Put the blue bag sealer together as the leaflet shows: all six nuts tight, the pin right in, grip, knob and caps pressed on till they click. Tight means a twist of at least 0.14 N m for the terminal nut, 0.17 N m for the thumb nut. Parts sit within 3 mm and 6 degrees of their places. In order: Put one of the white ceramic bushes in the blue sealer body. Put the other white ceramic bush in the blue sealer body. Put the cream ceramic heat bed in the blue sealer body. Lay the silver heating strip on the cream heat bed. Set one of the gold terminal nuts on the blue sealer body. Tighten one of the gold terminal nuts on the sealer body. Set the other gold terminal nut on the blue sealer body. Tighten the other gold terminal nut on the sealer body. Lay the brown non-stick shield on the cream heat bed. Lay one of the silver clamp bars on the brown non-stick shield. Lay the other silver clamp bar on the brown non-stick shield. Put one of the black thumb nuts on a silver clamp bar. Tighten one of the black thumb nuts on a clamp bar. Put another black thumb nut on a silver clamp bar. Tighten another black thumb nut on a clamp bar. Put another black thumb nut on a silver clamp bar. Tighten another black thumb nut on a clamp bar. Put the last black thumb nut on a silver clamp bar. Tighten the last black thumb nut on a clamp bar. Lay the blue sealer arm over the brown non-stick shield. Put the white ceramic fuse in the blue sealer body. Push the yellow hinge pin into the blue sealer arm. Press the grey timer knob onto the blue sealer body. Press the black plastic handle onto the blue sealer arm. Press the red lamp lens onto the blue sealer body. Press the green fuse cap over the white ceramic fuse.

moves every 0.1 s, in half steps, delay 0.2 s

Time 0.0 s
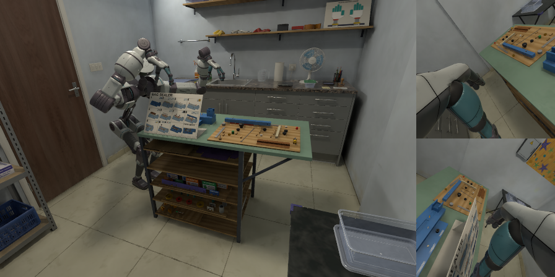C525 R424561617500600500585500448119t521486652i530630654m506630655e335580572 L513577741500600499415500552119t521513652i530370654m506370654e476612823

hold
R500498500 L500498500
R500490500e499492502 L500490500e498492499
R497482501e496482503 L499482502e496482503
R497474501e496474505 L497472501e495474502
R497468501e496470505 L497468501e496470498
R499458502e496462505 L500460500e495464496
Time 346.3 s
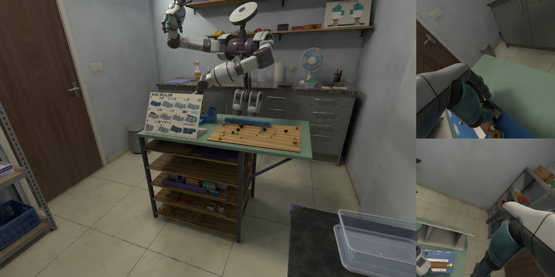C525 R440480680500600500438500422119t521486652i530630654m506630655e421494787 L474624667501600499575499434024t521464653i534420654m509420655e591527620

hold
hold
hold
hold
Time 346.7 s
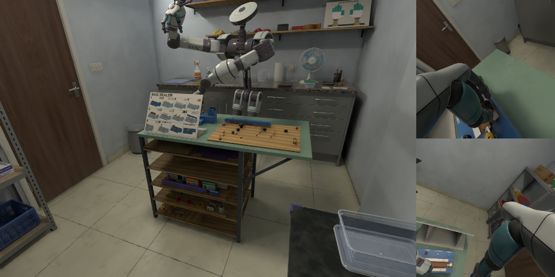C525 R440480680500600500438500422119t521486652i530630654m506630655e421494787 L474624668501600500585500448024t521464653i534420654m509420655e590519619

Lt500498500i500502500m500503500
Lt500496500i500505500m500506500
Lt500496500
Lt500496500i500505500m500501499
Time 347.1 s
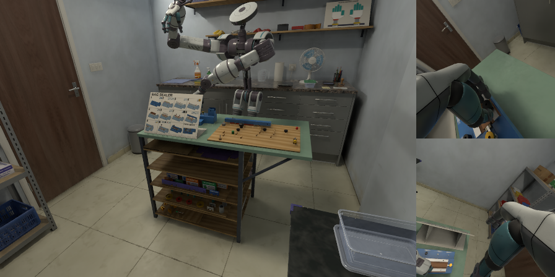C525 R440480680500600500438500422119t521486652i530630654m506630655e421494787 L474624667500600500585500447023t521464653i534420654m509421655e590519619

Lt500499500i500501500m500502499
Lt500494498i499502499m499505498
Lt501491497i499504498m499507498
hold
L500500500500504500500i500505499
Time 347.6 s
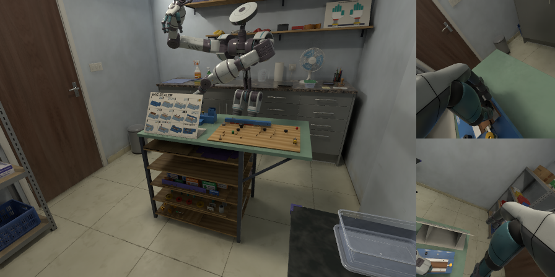C525 R440480680500600500438500422119t521486652i530630654m506630655e421494787 L474623668500600500585500447016t522461653i533424655m509424655e590519619

L500500500500514500500
L501500498500530500500t500492498
L501500498500546500500i499503499
L499502497500558500500t500491498i499504499m500506498
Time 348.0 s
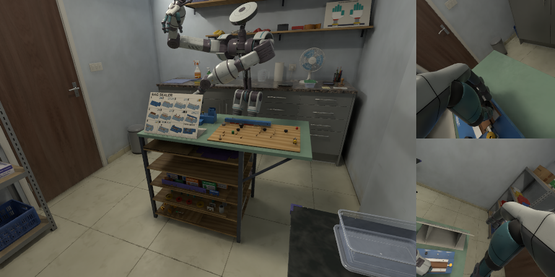C525 R440480680500600500438500422119t521486652i530630654m506630655e421494787 L474623668500600500581500441014t522460653i534425654m509425655e590521619

L498502499501568498500t500489497i499505498m500507497e465550516
L498502499501574498500t500488497i499506498
L496502498501582498500m500508497e429526527
L496502498499590497500
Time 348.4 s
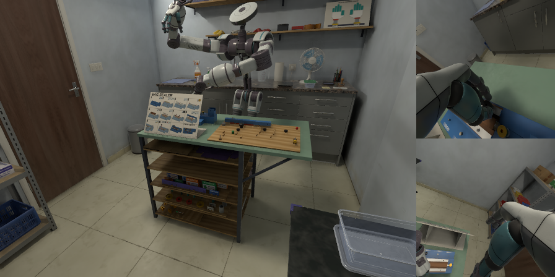C525 R440480680500600500438500422119t521486652i530630654m506630655e421494787 L474623667500600500547500412014t522459653i534426654m509425655e588533621

L496502498499596497500e401506543
L496502500497600496500
L496502500497600496500e398490553
L497502501496600498500
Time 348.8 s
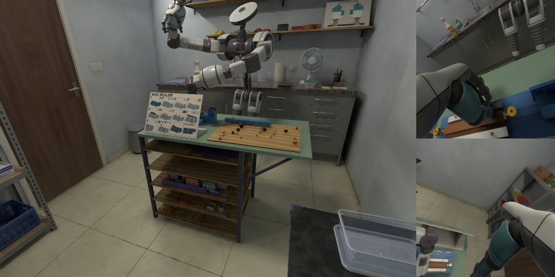C525 R440480680500600500438500422119t521486652i530630654m506630655e421494787 L474623667499600501482501402013t522459653i534426654m509425655e572537628

L497500501496602498500e414480552
L497502501496602498500
L497502501496602498500t498488496m500507497e437472542
L497502501496598498500
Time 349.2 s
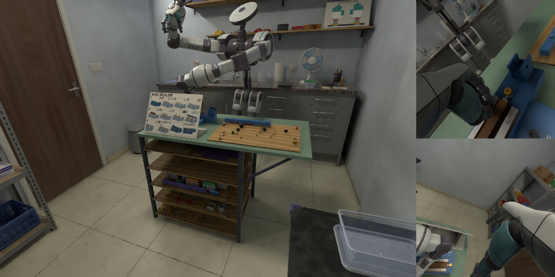C525 R440480680500600500438500422119t521486652i530630654m506630655e421494787 L474623667499600501420500440013t523459653i534426654m509425655e554535638

L497502501495586497500e462468524
L497502501496568498500
L497502501496538498500
hold
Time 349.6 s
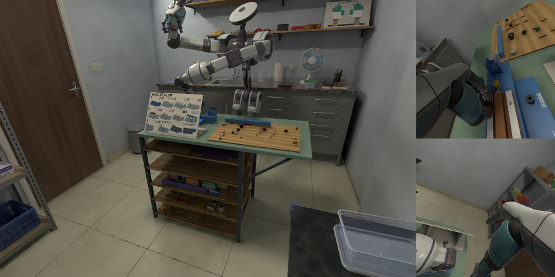C525 R440480680500600500438500422119t521486652i530630654m506630655e421494787 L474624667500600501400500503013t522459653i534426654m509425655e544530644

hold
L500500500497482501500t499490497i499505498m500507497
L500498500497460501500t499496499i499502499m500503499e509508495
L500498500499436502500t501500500i500499500m499500500
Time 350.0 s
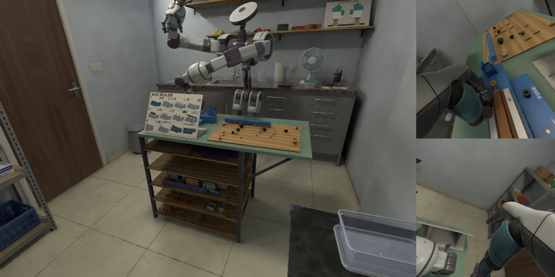C525 R440480680500600500438500422119t521486652i530630654m506630655e421494787 L473624667501600500401501512013t522459652i534426654m509425655e543528645

L498498499499416502500t501500500m500499500e527524482
L501502498499402502500t500501500i500499500
L502502496499394502500t500502500i500499500m500499500e559526462
L503502495502392501500t500503500i500497500m500498500e574520454
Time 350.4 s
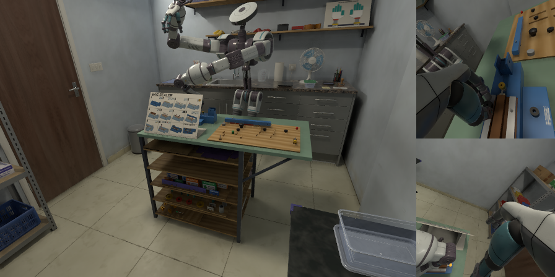C525 R440480680500600500438500422119t521486652i530630654m506630655e421494787 L473623667500600499408500462015t522460653i534425654m509424655e546532643

L502500496501390503500t501503500i500496500m500497500
L504502497501390503500t501502500i500497500e602514443
L504498497503390504500m500498500e608502444
L503496499502390505500t499500500m500498499
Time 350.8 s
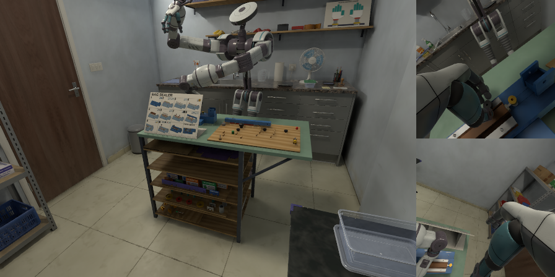C525 R440480680500600500438500422119t521486652i530630654m506630655e421494787 L474623667501600498472499404022t522463653i534421654m509421655e565537631

L504500502500392504500e607484455
L504500502502404505500t499501501m500499500
L502498501502414505500e567458473
L502502501502426505500i500499500
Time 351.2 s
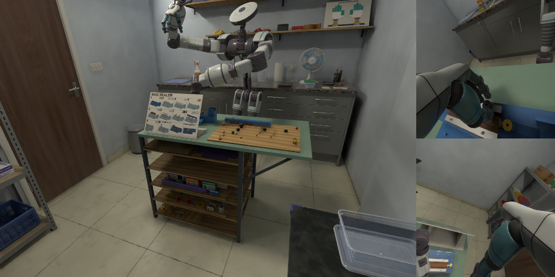C525 R440480680500600500438500422119t521486652i530630654m506630655e421494787 L474623667502600498540498408023t521464653i534420654m509419654e581535624

L500500500500436504500e521434488
L500502500501448503500e497418496
L501498498501470503500
hold
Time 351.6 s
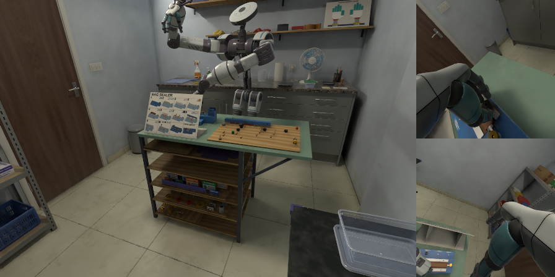C525 R440480680500600500438500422119t521486652i530630654m506630655e421494787 L474624667501600499581499441025t521464654i534420654m509419655e590524620

hold
hold
hold
Lt500498500i500499501m500501500
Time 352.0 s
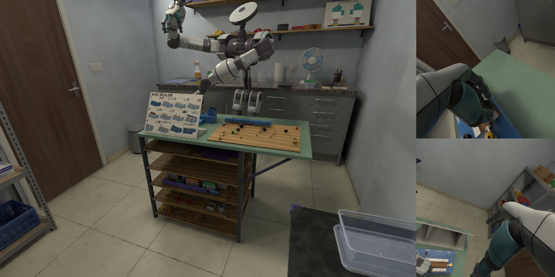C525 R440480680500600500438500422119t521486652i530630654m506630655e421494787 L474624667500600500585500448025t521464654i534419654m509419655e589517620

L499500502t500495500i500502501m500504500
Lt500494500i500504500m500505500
Lt500494500i500507500m500506500
Lt500499500i500506500m500501500
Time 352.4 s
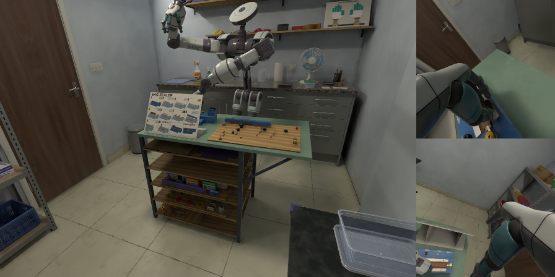C525 R440480680500600500438500422119t521486652i530630654m506630655e421494787 L474623667500600500585500448020t521462654i534420655m509421655e589517620

Lt500500499i499503500m500500499
Lt500492498i499502499m500504498
Lt501487497i499504498m499507498
Lt501487497
L500500500500508500500
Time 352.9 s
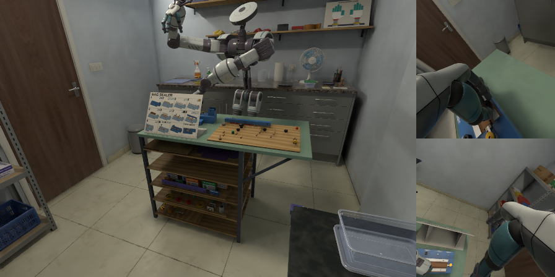C525 R440480680500600500438500422119t521486652i530630654m506630655e421494787 L474623667500600500585500448017t521461654i534424655m509423655e589517620

L500502500500522500500
L499502502500538500500i499505499
L499502502500550500500t501488496i499505498e493558505
L500502500501562498500t501487496i499506498m500506497
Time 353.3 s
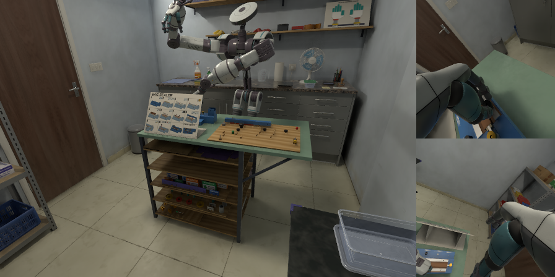C525 R440480680500600500438500422119t521486652i530630654m506630655e421494787 L474623667500600500581500442014t521459654i534424655m508424655e590520619

L497502501501572498500t501485496i499506498m500507497e460552518
L497504501501580498500i499507498
L497502501501586498500e424528532
L497504501499592497500
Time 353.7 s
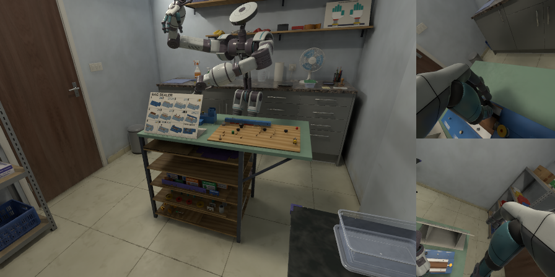C525 R440480680500600500438500422119t521486652i530630654m506630655e421494787 L474623667500600499549500413013t522458653i534424654m508425654e586532622

L497504501499598497500e400504545
L497504501499600497500t500490497i499504499m500504498
L496504503497602496500e400490553
L498504504497602496500
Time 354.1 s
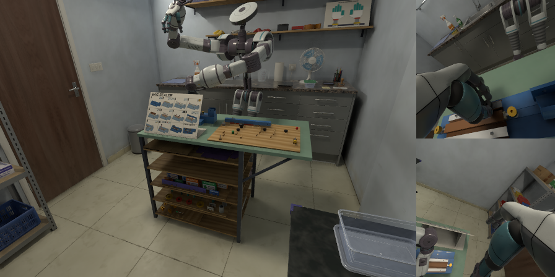C525 R440480680500600500438500422119t521486652i530630654m506630655e421494787 L474623667498600500484500401013t522458654i534425654m508425654e570536629

L499502502497602496500e417480551
L499504502497602496500
L498502504496602498500e443470539
L499502502496594498500
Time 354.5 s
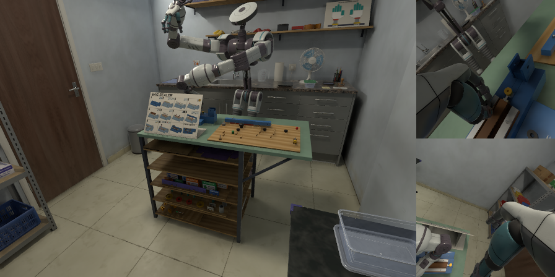C525 R440480680500600500438500422119t521486652i530630654m506630655e421494787 L473623667499600501421500439013t522459654i534425655m508425654e552534639

L499502502496582498500e470470521
L500504500496556498500t499490497m501503499
hold
L500502500498506499500
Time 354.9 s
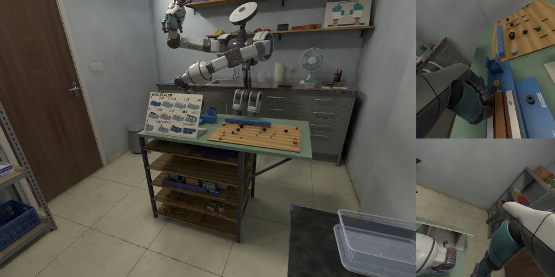C525 R440480680500600500438500422119t521486652i530630654m506630655e421494787 L473623667500600501400500502013t522458653i534424655m508425654e544528645

hold
Lt499491497
L501502498497488501500t499496499i499502499m500502499
L501500498497472501500t501500500i500499500m499500500
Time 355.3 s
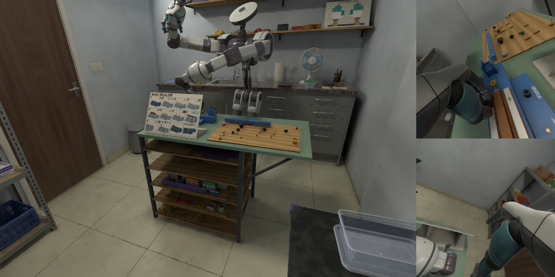C525 R440480680500600500438500422119t521486652i530630654m506630655e421494787 L473623668500600500401500513013t522458653i534424655m509424654e542527645

L501500498500450500500t500501500m500499500e511514492
L501498498500430500500i500499500
L501498498500414500500t501500500i500499500m500499500e533526478
L502500496501404503500t501501500i500498500m500498500
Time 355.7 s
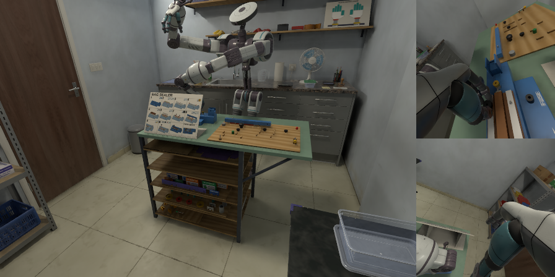C525 R440480680500600500438500422119t521486652i530630654m506630655e421494787 L473623668500600500400500493016t521460654i534424655m509424654e544529645

L502500496501398503500t501504500i500495500m500496500e562522459
L504502497502394501500t500505500i500497500
L502500496501394503500e586512448
L504502497501396503500t500501500
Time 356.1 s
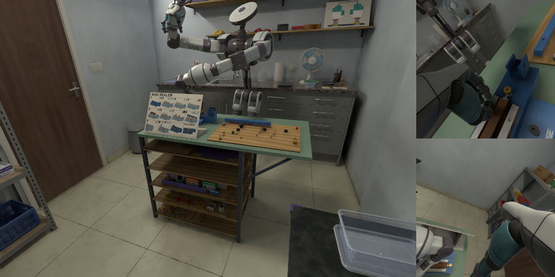C525 R440480680500600500438500422119t521486652i530630654m506630655e421494787 L474623667500600499427499432020t522462654i534421655m509421654e553534638

L503498499501396503500e603500448
L503500499503394504500e606492452
L503498499502398505500
L504500500502406505500e587472465
